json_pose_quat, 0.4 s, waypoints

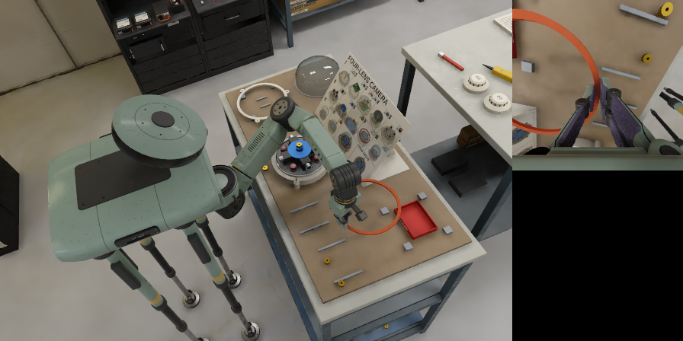R 565 -229 108, 1 -1 -100, -96 -27 -1, 8. Base. Camera 236 -816 1312, 9 60 -80, 93 -33 -14
{"arm": {"position": [0.565, -0.229, 0.108], "rotation": [0.000, -0.796, 0.605, -0.007], "gripper": 0.008}, "base": [0.000, 0.000, 0.000]}

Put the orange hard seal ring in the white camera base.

{"arm": {"position": [0.506, -0.099, 0.144], "rotation": [0.000, -0.796, 0.605, -0.001], "gripper": 0.000}}
